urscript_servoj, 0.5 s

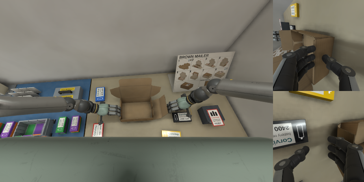R joints 70 61 -114 102 -38 3 32, 395 -257 77, -4 41 -91, -6 91 41, 45, tips 0 -32 145, 23 30 147, 0 30 146, -23 31 146. L joints 58 57 -116 101 -8 16 35, 371 128 74, 4 -77 -63, -1 63 -77, 16, tips 0 18 145, 23 -16 146, 0 -16 146, -23 -16 146. Torso joints 904. Base. Head 0 60. Camera 117 -2 814, 50 0 -87, 0 -100 0
servoj([1.2275, 1.0728, -1.9975, 1.7889, -0.6665, 0.0579, 0.5516]) # right
rq_move(164) # right
set_thumb([0.000, -0.032, 0.145]) # right
set_index([0.023, 0.030, 0.147]) # right
set_middle([0.000, 0.030, 0.146]) # right
set_ring([-0.023, 0.031, 0.146]) # right
servoj([1.0042, 0.9970, -2.0214, 1.7602, -0.1469, 0.2733, 0.6063]) # left
rq_move(224) # left
set_thumb([0.000, 0.018, 0.145]) # left
set_index([0.023, -0.016, 0.146]) # left
set_middle([0.000, -0.016, 0.146]) # left
set_ring([-0.023, -0.016, 0.146]) # left
set_torso([0.904])
set_base([0.000, 0.000, 0.0000])
set_head([0.0011, 1.0463])

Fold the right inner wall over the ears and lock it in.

servoj([1.1751, 1.0279, -1.9964, 1.7374, -0.6198, 0.0508, 0.5431]) # right
set_thumb([0.000, -0.031, 0.145]) # right
set_middle([0.000, 0.030, 0.147]) # right
set_ring([-0.023, 0.030, 0.146]) # right
servoj([0.9944, 0.9822, -2.0280, 1.7432, -0.1491, 0.2479, 0.6026]) # left
rq_move(253) # left
set_index([0.023, 0.001, 0.141]) # left
set_middle([0.000, -0.006, 0.144]) # left
set_ring([-0.023, -0.010, 0.145]) # left
set_torso([0.903])
set_base([0.000, 0.000, 0.0002])
